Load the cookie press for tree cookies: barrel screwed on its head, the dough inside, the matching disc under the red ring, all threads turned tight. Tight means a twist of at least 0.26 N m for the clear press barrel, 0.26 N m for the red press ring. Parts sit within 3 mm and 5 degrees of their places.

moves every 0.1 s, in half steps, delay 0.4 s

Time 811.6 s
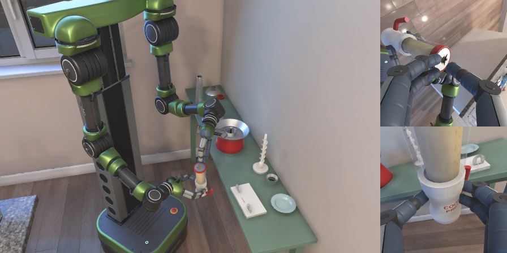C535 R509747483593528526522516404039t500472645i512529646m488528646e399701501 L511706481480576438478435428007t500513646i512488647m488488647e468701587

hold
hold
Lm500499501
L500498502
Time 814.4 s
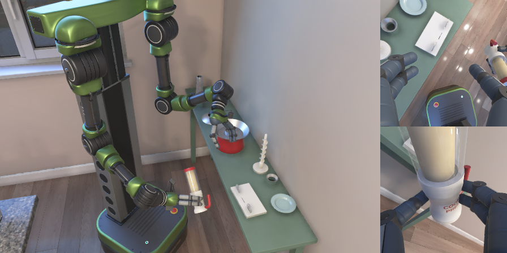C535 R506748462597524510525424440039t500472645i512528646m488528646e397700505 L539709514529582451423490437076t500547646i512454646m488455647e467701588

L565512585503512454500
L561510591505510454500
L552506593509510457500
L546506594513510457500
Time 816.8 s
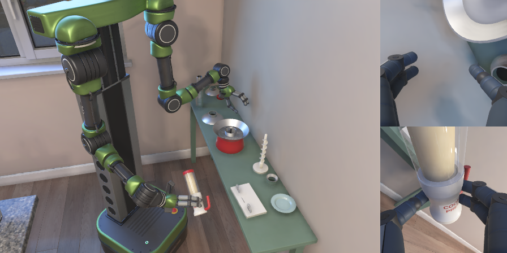C535 R506748459597523507524416452039t500472645i512528646m488528646e396700506 L568726616564560452454580538076t500547646i512454646m488455647e471701591

L485540617535530508500
L485540619535530510500
L483540619535530510500
L483538617533532511500
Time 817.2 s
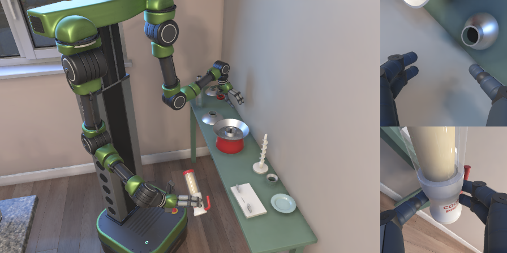C535 R506748459597523507524416452039t500472645i512528646m488528646e396700506 L565734637554572456461568563076t500547646i512454646m488455647e477700597

L483534617532532513500
L484532615532532513500
L484530615532532513500
L484528613530532515500
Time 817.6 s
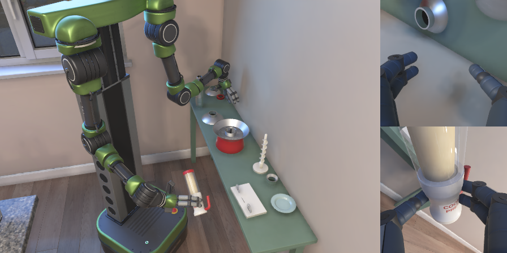C535 R506748459597523507524416452039t500472645i512528646m488528646e396700506 L562741658542583463472551581076t500547646i512454646m488455647e483699605

L482524613530532515500
L482520611530532515500
L481518608530532517500
L481514604528532517500
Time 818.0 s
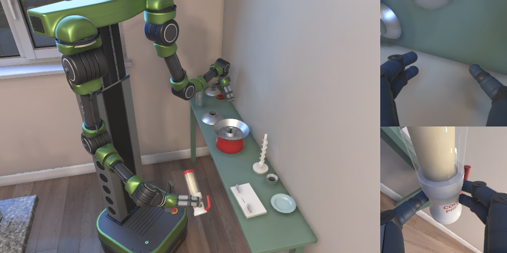C535 R506748459597523507524416452039t500472645i512528646m488528646e396700506 L558748680528592472486532594076t500547646i512454646m488455647e488695614

L481510596526530516500
L483508582522526514500
L488504553515516508500
hold
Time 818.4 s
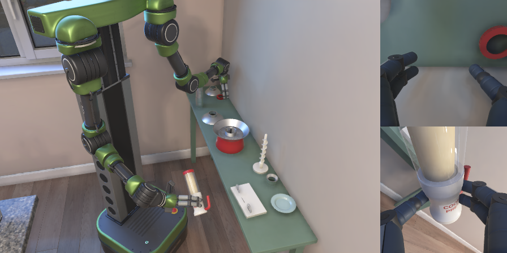C535 R506748459597523507524416452039t500472645i512528646m488528646e396700506 L555753700513598485503515599076t500547646i512454646m488455647e493690623

hold
Rt500531488i500473491
hold
hold
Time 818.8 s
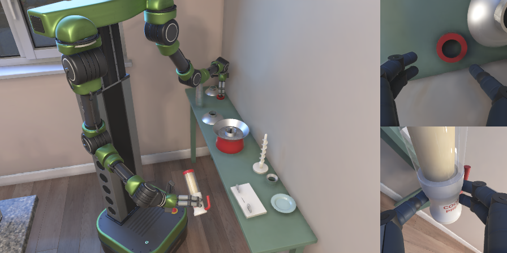C535 R506748459597523507524416452039t500472645i512528646m488528646e396700506 L551755715503600496519503598076t500547646i512454646m488455647e497686631

hold
hold
L498498498
hold
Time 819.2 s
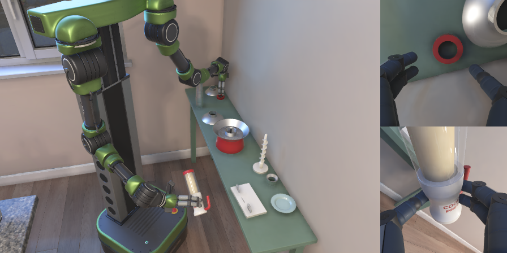C535 R506748459597523507524416452039t500471645i512528646m488527646e396700506 L551755716502600497519502598076t500547646i512454646m488455647e497686631

hold
hold
L494498509504504503500
L493498517506506503500
L493498517
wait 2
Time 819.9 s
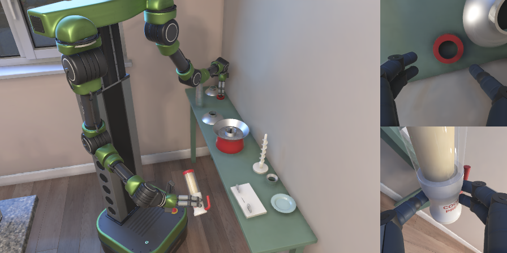C535 R506748459597523507524416452039t500471645i512528646m488527646e396700506 L551755716502600497519502598076t500547646i512454646m488455647e497686631

hold
hold
hold
R496498497
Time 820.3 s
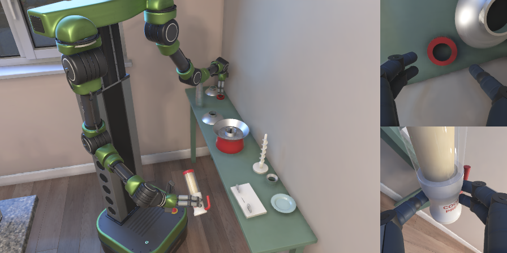C535 R506748459597523507524416452039t500471645i512528646m488527646e396700506 L551755718501600500522500598076t500547646i512454646m488455647e497685632

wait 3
L496504499t500498499i500502500m500501499
L494510499t500496499i500504500m500503499
L490518498500500502500t500498500i500502500m500501500
L490526498
L490532498
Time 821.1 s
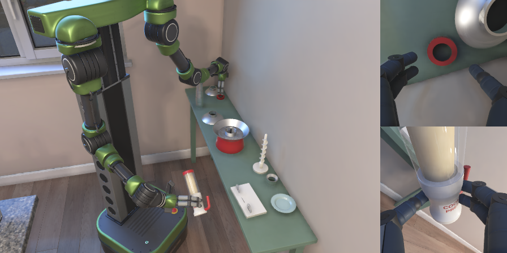C535 R505748459597523507524416452039t500471645i512528646m488527646e397700506 L551755718501600500522500598076t500547646i512454646m488455647e497685632

L494534499
L494534499
L496530499
L498524500
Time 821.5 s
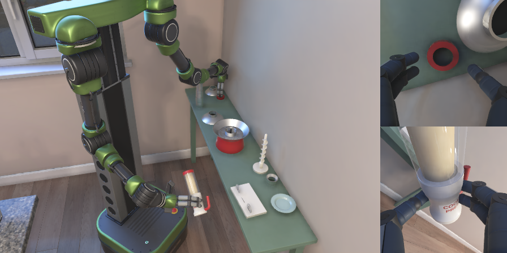C535 R505748459597523507524416452039t500471645i512528646m488527646e397700506 L549759718500600499522501598071t500545645i512457646m488456647e497685632

L498514500
L498506500502502500500
hold
hold
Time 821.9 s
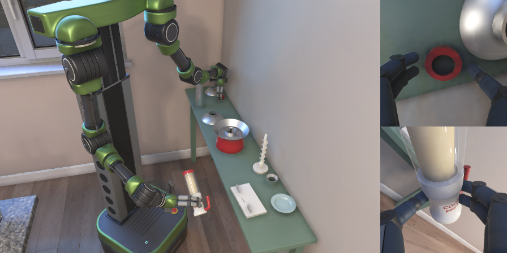C535 R505748459597523507524416452039t500471645i512528646m488527646e397700506 L549765718500600499522501598072t500545646i512457646m488456647e498684633

hold
L498498500500498498500t500495500i500505500m500505500
hold
Lt500495500i500505500m500505500
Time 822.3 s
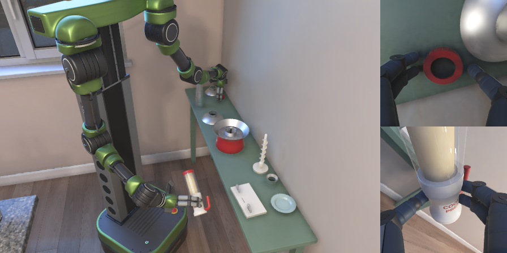C535 R505748459597523507524416452039t500471645i512528646m488527646e397700506 L549767718499600500522500597072t500545646i512457646m488456647e498683634

Lt500495500i500505500m500505500
Lt500495500i500505500m500505500
Lt500495500i500505500m500505500
Lt500495500i500505500m500505500
Lt500495500i500505500m500505500
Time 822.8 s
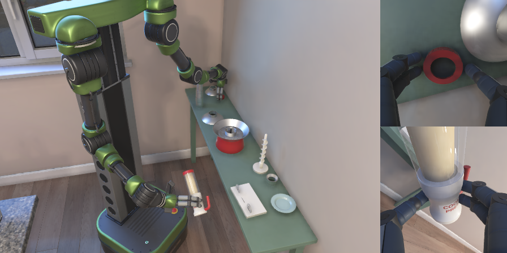C535 R505748459597523507524416452039t500471645i512528646m488527646e397700506 L549767718500600500522500598063t500540646i512461646m488460647e498684634

Lt500499500i500501500m500501500
Lt500493498i500504499m500505499
Lt500486497i500509498m500510498
Lt500482495i500513497m500513497
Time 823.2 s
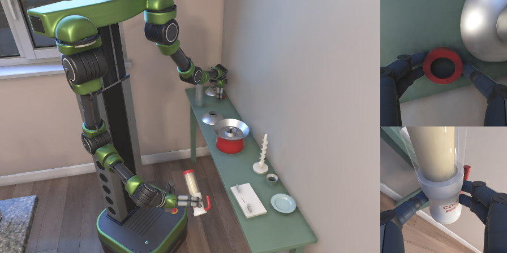C535 R505748459597523507524416452039t500471645i512528646m488527646e397700506 L549767718500600500522500598052t500535646i512466647m488466647e498684634

Lt500484496m500513497
Lt500484496i500514497m500514497
L498492500m500515497
L498484498
L500470490498498498500
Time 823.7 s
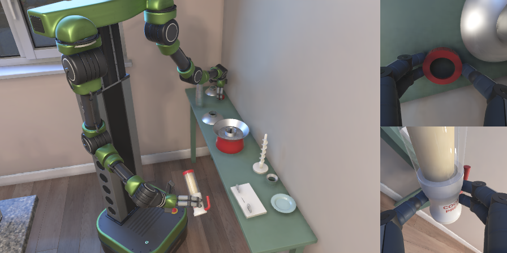C535 R505748459597523507524416452039t500471645i512528646m488527646e397700506 L549767718500600500522500598049t500533645i512467646m488466647e498684634

L501458478495494495500
L504448452489486490500
L506444426484478485500
L507444404478474482500
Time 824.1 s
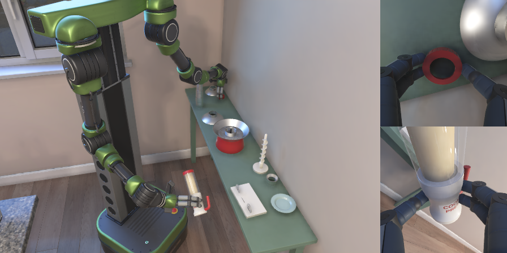C535 R505748459597523507524416452039t500471645i512528646m488527646e397700506 L549765718500600500522500598049t500533645i512467646m488466647e498684633

L509444390477472480500
L508444384475472480500
L507444382475472480500
L507444382473476481500
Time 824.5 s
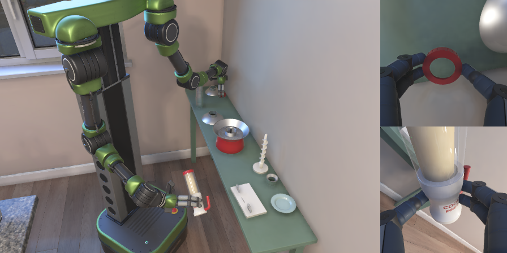C535 R505748459597523507524416452039t500471645i512528646m488527646e397700506 L550756709507600494512505599049t500533645i512467646m488466647e494689627

L505446381472478483500
L505448381472480483500
L503450381470480485500
L503450379470482487500
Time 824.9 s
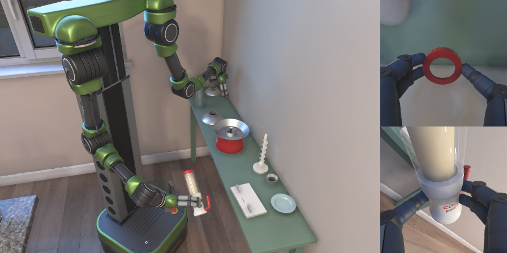C535 R505748459597523507524416452039t500471645i512528646m488527646e397700506 L553747688522596483497518598049t500533645i512467646m488466647e488695615

L501452379470484487500
L501454379469488489500
L501456379469488491500
L501460377467490493500
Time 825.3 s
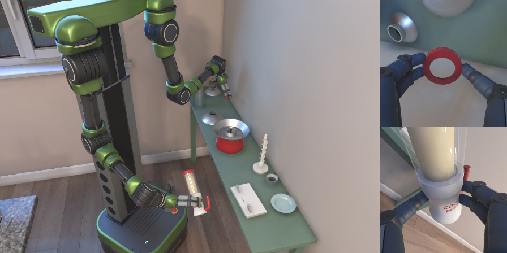C535 R505748459597523507524416452039t500471645i512528646m488527646e396700506 L555737666534589471487535593049t500533645i512467646m488466647e481699605

L501462377466490495500
L499466376466492497500
L500470374466494499500
L500474372464494500500
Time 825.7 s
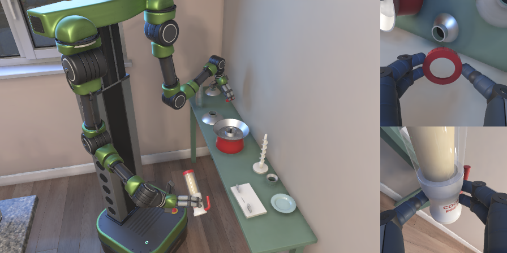C535 R505748459597523507524416452039t500471645i512528646m488527646e396700506 L556729644543581460482551584049t500533645i512467646m488466647e476701597

L500478372463496502500
L498484372463496504500
L498488372462496508500
L496492372460496510500
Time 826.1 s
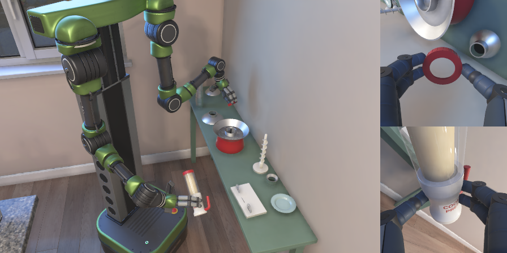C535 R505748459597523507524416452039t500471645i512528646m488527646e396700506 L557723622547571447480567571049t500533645i512467646m488466647e470701591

L494496371461496514500
L492500371461496516500
L490502371462496520500
L486502370462496524500
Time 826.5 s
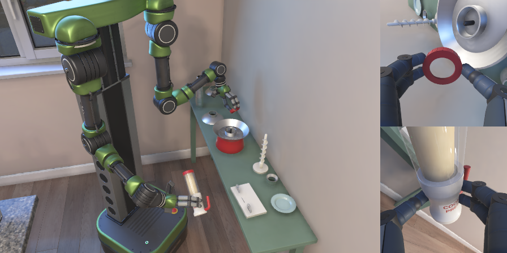C535 R505748459597523507524416452039t500471645i512528646m488527646e396700506 L557720598547559434475580554049t500533645i512467646m488466647e464701587

L484502372463496527500
L480504373465494529500
L475504377469492531500
L468504380472488536500
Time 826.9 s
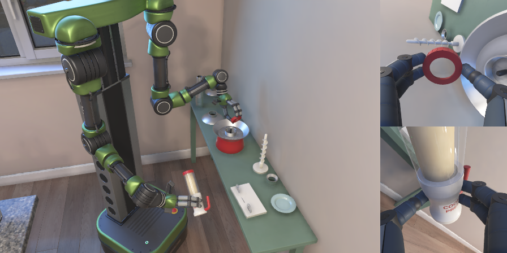C535 R505749459597523507524416452039t500471645i512528646m488527646e396700506 L556719575544547423465588534049t500533645i512467646m488466647e460701586

L462504383474486536500
L455504388476484539500
L450504395480484539500
L442502404484482540500
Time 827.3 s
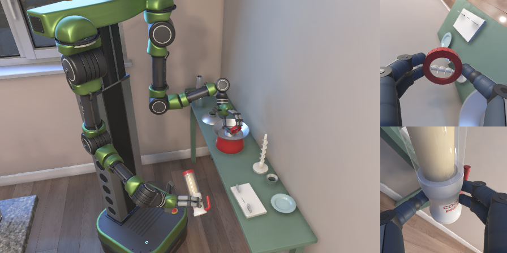C535 R505748459597523507524416452039t500471645i512528646m488527646e396700506 L553720552539538416449585514049t500533645i512467646m488466647e456701587

L435502411486478538500
L430502420486476536500
L424502427488474537500
L419504437490474537500
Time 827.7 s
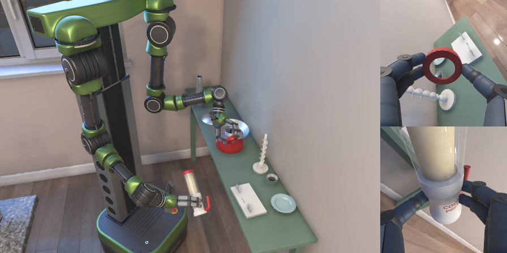C535 R505748459597523507524416452039t500471645i512528646m488527646e396700506 L545720532539535415430572497049t500533645i512467646m488466647e451700589

L414502442490474539500
L413502450490476539500
L412502456488478539500
L411504460487480541500
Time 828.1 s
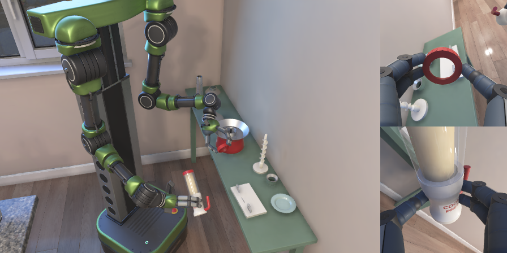C535 R505748459597523507524416452039t500471645i512528646m488527646e396700506 L533720518544538419418553481049t500533645i512467646m488466647e444699596

L413502462487484543500
L415502464489488543500
L418502467491492543500
L420502469491494543500
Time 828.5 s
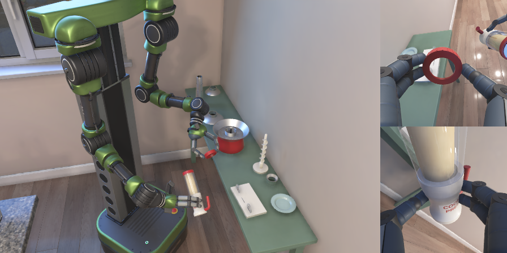C535 R505748458597523507524416452039t500471645i512528646m488527646e396700506 L518721508546544423412531466049t500533645i512467646m488466647e439695607

L427500472491496541500
L441502478495498534500
L460500486494496527500
L477500492488482539500
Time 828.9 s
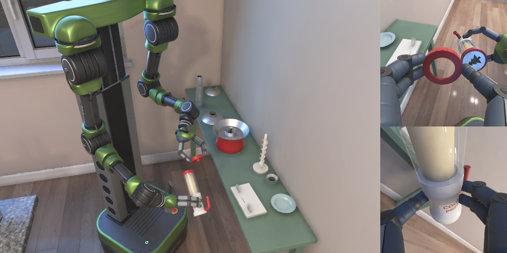C535 R505748459597523507524416452039t500471645i512528646m488527646e397700506 L503721501539550423410505457049t500533645i512467646m488466647e441693617

L490500496478464559500
L496498499469446580500
L500498502465438592500
L499500504471444580500
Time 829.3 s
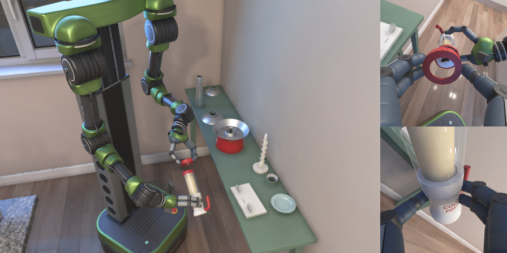C535 R505748459597523507524416452039t500471645i512528646m488527646e396700506 L493722497531554422412484455049t500533645i512467646m488466647e445693621

L499502504478458559500
L500502502485468544500
L500502502486474536500
L500500502492482525500
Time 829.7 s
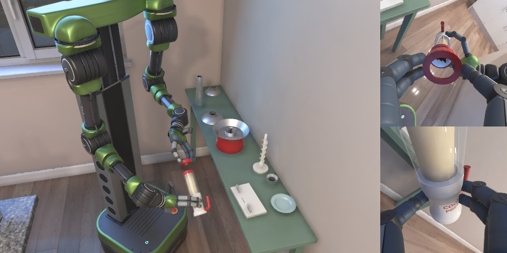C535 R505748459597523507524416452039t500471645i512528646m488527646e396700506 L493721497529554421449439439049t500533645i512467646m488466647e445691626

L500500502496490514500
hold
hold
hold
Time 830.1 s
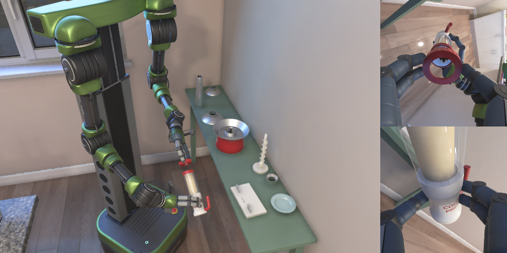C535 R505748459597523507524416452039t500471645i512528646m488527646e396700506 L493722497530554421481423439049t500533645i512467646m488466647e450690631

L501502496
L502506488
L505514479
L506518473498502500500
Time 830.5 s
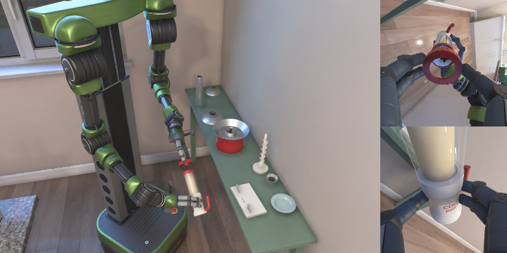C535 R505748459597523507524416452039t500471645i512528646m488527646e396700506 L493722497530555422485422440049t500533645i512467646m488466647e451689632

L508520473
L508518475
L505514481
L502508486
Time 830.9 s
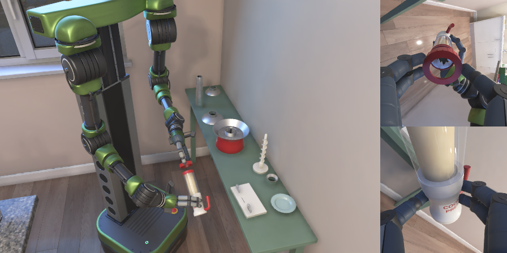C535 R505748459597523507524416452039t500471645i512528646m488527646e396700506 L494724495530555422485421440049t500533645i512467646m488466647e452691630

L501506492
L501502494500502498500
L501500496504510485500
L498498498511520469500
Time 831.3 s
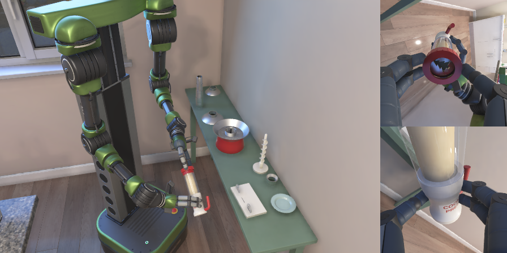C535 R505748458597523507524416452039t500471645i512528646m488527646e396700506 L495727490529554421485421441049t500533645i512467646m488466647e453693625

L498498498516532452500
L496500499523544435500
L496502499529554418500
L496504501535562404500
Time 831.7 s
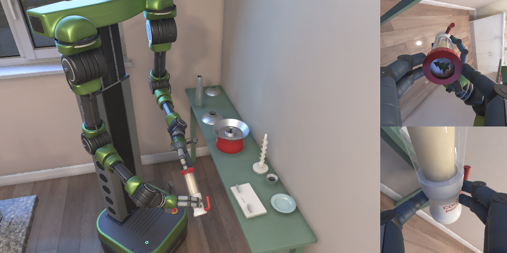C535 R505749458597523507524416452039t500471645i512528646m488527646e397700506 L495727489529554421482422440049t500533645i512467646m488466647e453694623

L498504502539568397500
L500504502539570393500
L502504502539572393500
L502504502539572393500
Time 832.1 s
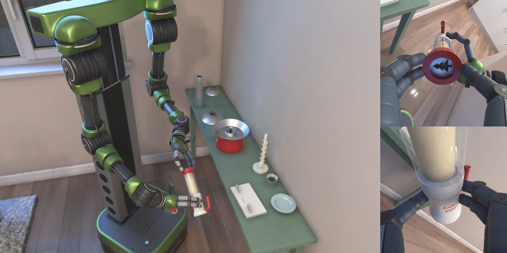C535 R505748458597523507524416451039t500471645i512528646m488527646e397700506 L495727489530553421436450442049t500533645i512467646m488466646e450695620

L500502502540572391500
L500502502540572391500
L502500502540570391500
L502500502540570391500
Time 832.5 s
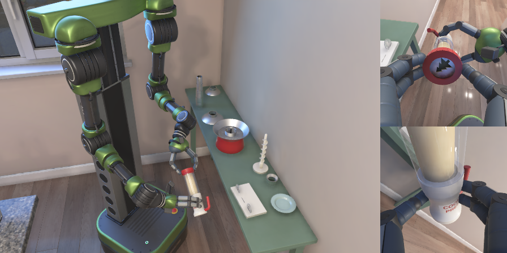C535 R505749458597523507524416451040t500471645i512528646m488527646e397700506 L495728489531552421405516473049t500533645i512467646m488466647e452697614

L502500500540570391500
L502500500540570389500
L502498500538570389500
L502498500538570391500
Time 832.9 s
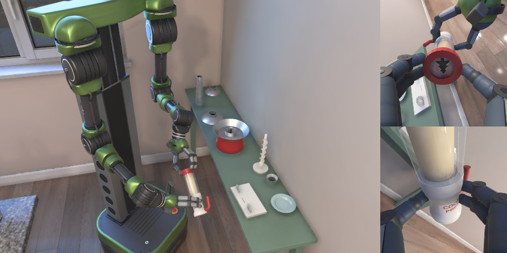C535 R505749458597523507524416452040t500471645i512528646m488527646e397700506 L495728489531552420435572522049t500533645i512467646m488466647e457698610

L500498500538572391500
L500498500538572391500
L500498500538572389500
L500496500538570389500
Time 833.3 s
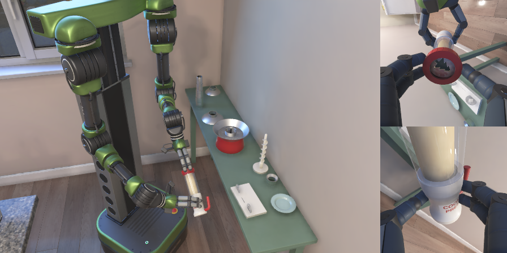C535 R505749458597523507524416452040t500471645i512528646m488527646e397700506 L496729489530551419507583555049t500533645i512467646m488466647e462699608

L500496500536570388500
L500498498536572390500
L498498500538572391500
L498498500538570391500
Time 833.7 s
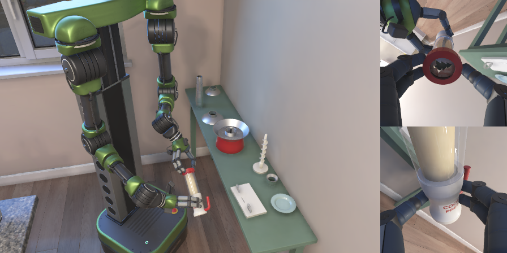C535 R505749458597523507524416451040t500471645i512528646m488527646e397700506 L496728489528552419575540552049t500533645i512467646m488466647e466699611

L498498500535570392500
L498496498533568396500
L496498499532566400500
L496498499528556415500
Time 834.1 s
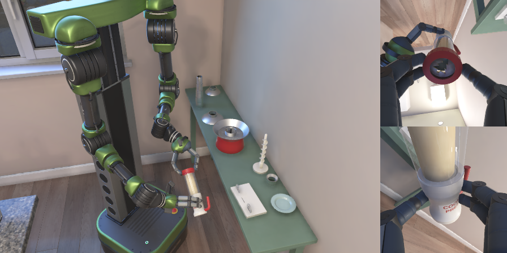C535 R505749458597523507524416451039t500471645i512528646m488527646e397700506 L496728489527553420595471513049t500533645i512467646m488466647e467697617

L496502501523544433500
L496500499518534448500t500485497
L498500500512522465500
L498500500505512481500
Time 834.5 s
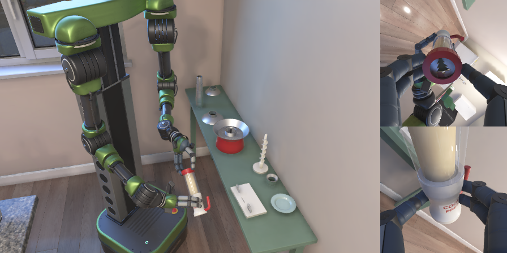C535 R505748458597523507524416451039t500471645i512528646m488527646e397700505 L496727489528553420555423468049t500533645i512467646m488466647e464695623

hold
hold
hold
Lt500486498i500513498m500513497
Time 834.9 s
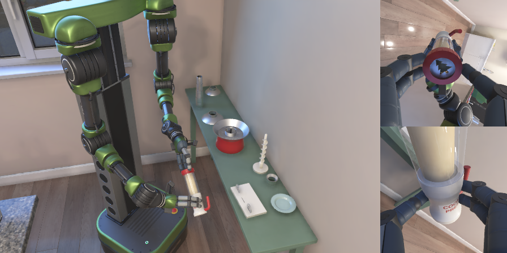C535 R505749458597523507524416451039t500471645i512528646m488527646e397700506 L496728489528554421523416451049t500533645i512467646m488466647e459694624

Lt500494499i500506499m500506499
Lt500501500i500499500m500499500
Lt500501500i500498500m500498500
Lt500502500i500497500m500497500
L500498500499498504500t500503500i500496500m500496500
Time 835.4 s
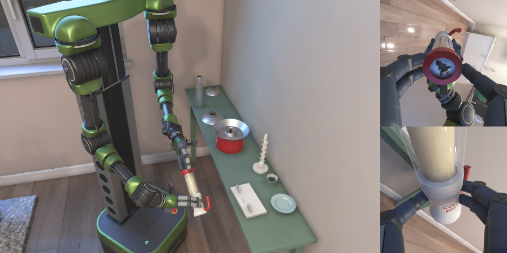C535 R505749458597523507524416451039t500471645i512528646m488527646e397700506 L496728489528554421521416450049t500533645i512467646m488466646e459694624

L500498500494490515500t500505500i500495500m500496500
L500498500489480531500i500497500
L498500502486474540500m500499500
L500500502481464554500
L500500502474452573500
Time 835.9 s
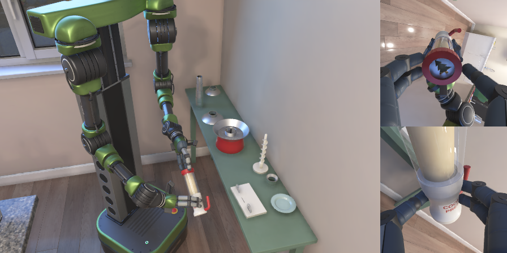C535 R505749459597523507524416451039t500471645i512528646m488527646e397700506 L496728489528554421523416451057t500536645i512463646m488462646e459694624

L500502502469440592500
L499504504465432604500
L497504504465430608500
L497502504465430608500
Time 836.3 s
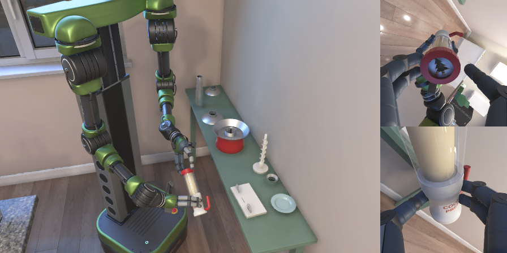C535 R505748459597523507524416452039t500471645i512528646m488527646e396700506 L496727489528553420552421467062t500540645i512461646m488461646e462694624

L497502504465430608500
L498502502465430608500
L496502501465430608500
L496500501465430608500
